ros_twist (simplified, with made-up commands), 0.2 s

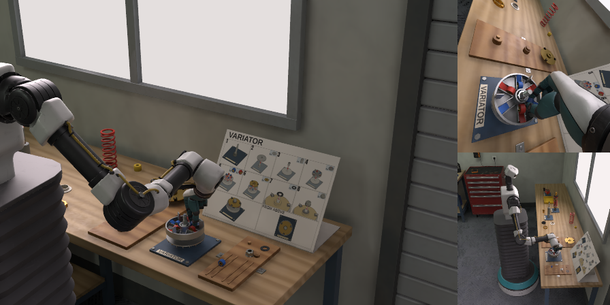R 396 -386 85, 0 0 -100, 64 77 0, 2, tips 15 34 124, 16 56 126, 6 45 63, -10 43 56, -22 42 51. Base. Camera -1043 -1230 1028, 82 41 -40, 45 -89 0

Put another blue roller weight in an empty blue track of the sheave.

twist: {linear: {x: 0.000, y: 0.000, z: 0.000}, angular: {x: 0.00, y: 0.00, z: 0.00}}
gripper: {position: 0.000}
thumb: {thumb_x: 0.006, thumb_y: -0.023, thumb_z: 0.006}
index: {index_x: -0.003, index_y: 0.028, index_z: 0.009}
middle: {middle_x: 0.000, middle_y: 0.000, middle_z: 0.000}
ring: {ring_x: 0.000, ring_y: 0.000, ring_z: 0.000}
little: {little_x: 0.000, little_y: 0.000, little_z: 0.000}
cmd_vel: {linear: {x: 0.000, y: 0.000}, angular: {z: 0.00}}
